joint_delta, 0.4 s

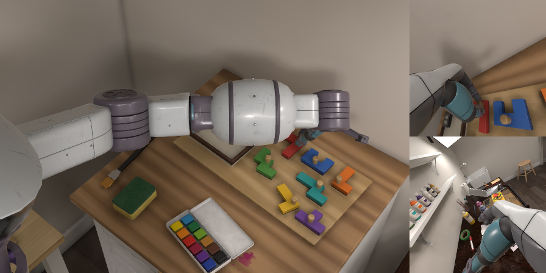R joints 22 9 32 140 -15 -97 87, 503 -559 282, 85 -11 -52, -23 -96 -17, 119, tips 21 -14 152, 30 130 154, 6 130 155. L joints 75 8 -71 62 19 -96 66, 845 21 48, -14 30 -94, -91 -42 0, 2, tips 21 -40 153, 24 -72 155, 9 -54 92. Torso joints 553. Base. Camera -23 -399 1082, 51 44 -74, 65 -76 -1

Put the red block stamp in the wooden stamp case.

L502501501503501497499498t501491497i502508497m500500494 B500500500
